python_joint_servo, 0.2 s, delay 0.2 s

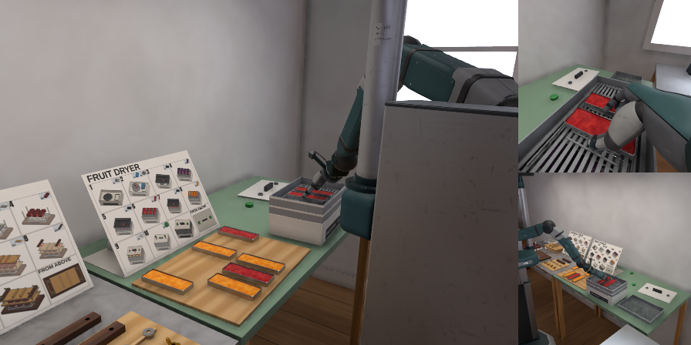R joints -63 64 85 -19 52, 351 653 144, -25 55 -79, 91 41 -1, 35, tips 15 13 124, 15 82 126, 6 43 74. Torso joints 832. Base. Camera -629 -162 548, 65 71 -26, 74 -67 2
arm.servo_j([-1.101, 1.109, 1.477, -0.324, 0.910])
arm.gripper.move(0.035)
arm.move_thumb(0.015, 0.013, 0.124)
arm.move_index(0.015, 0.082, 0.126)
arm.move_middle(0.006, 0.043, 0.074)
torso.move(0.832)
base.move(0.000, 0.000, 0.000)

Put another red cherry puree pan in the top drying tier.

arm.servo_j([-1.101, 1.002, 1.530, -0.268, 0.910])
arm.gripper.move(0.034)
arm.move_thumb(0.015, 0.012, 0.124)
arm.move_index(0.015, 0.081, 0.126)
base.move(0.000, 0.000, -0.001)
